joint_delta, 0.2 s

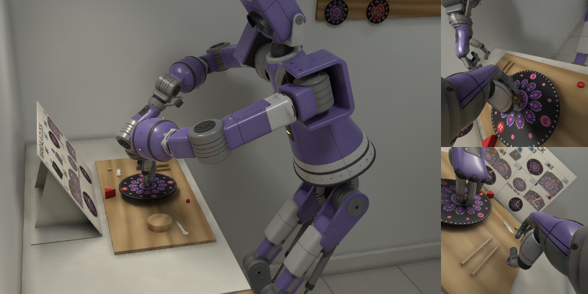R joints 48 74 -41 122 49 -52 35, 449 -277 86, 0 0 -100, 97 26 0, 13, tips 17 27 106, 17 67 108, 6 44 74, -10 40 66. L joints 97 14 -91 72 109 -61 -67, 468 -76 55, 0 1 -100, 41 91 1, 16, tips 17 -31 124, 24 -62 125, 6 -62 125, -10 -42 56. Torso joints 443. Base. Camera 727 1611 921, -26 -88 -40, -96 27 3

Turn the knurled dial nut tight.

R499501500501500501500501t500500500i500500500m500500501r500500501 L498438518395531378324485t498485495i499508497m501507497r500499499 B500500500
